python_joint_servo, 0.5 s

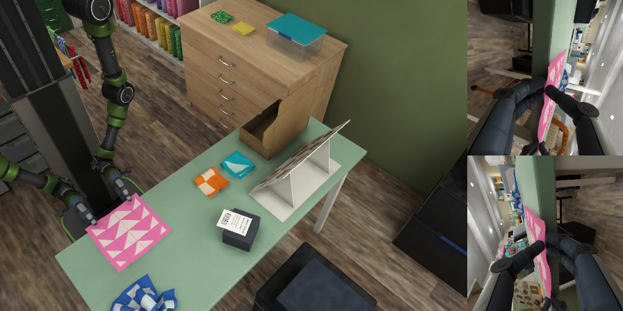R joints -62 -21 58 -127 -90 -30, 353 -137 3, 95 5 -32, -32 1 -95, 0, tips 0 -9 146, 12 8 147, -12 9 147. L joints -77 -8 49 -117 -95 -38, 357 23 4, 95 -9 -31, 31 -1 95, 0, tips 0 8 145, 12 -8 147, -12 -8 147. Torso joints 723. Base. Camera 1181 -232 1204, -44 47 -77, 71 70 2
right.servo_j([-1.075, -0.359, 1.014, -2.215, -1.574, -0.528])
right.gripper.move(0.000)
right.move_thumb(0.000, -0.009, 0.146)
right.move_index(0.012, 0.008, 0.147)
right.move_middle(-0.012, 0.009, 0.147)
left.servo_j([-1.335, -0.136, 0.856, -2.050, -1.665, -0.660])
left.gripper.move(0.000)
left.move_thumb(0.000, 0.008, 0.145)
left.move_index(0.012, -0.008, 0.147)
left.move_middle(-0.012, -0.008, 0.147)
torso.move(0.723)
base.move(0.000, 0.000, 0.000)

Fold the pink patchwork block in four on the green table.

right.move_thumb(0.000, 0.006, 0.139)
right.move_index(0.012, -0.004, 0.142)
right.move_middle(-0.012, -0.003, 0.143)
left.move_thumb(0.000, -0.001, 0.143)
left.move_index(0.012, 0.002, 0.145)
left.move_middle(-0.012, 0.000, 0.145)
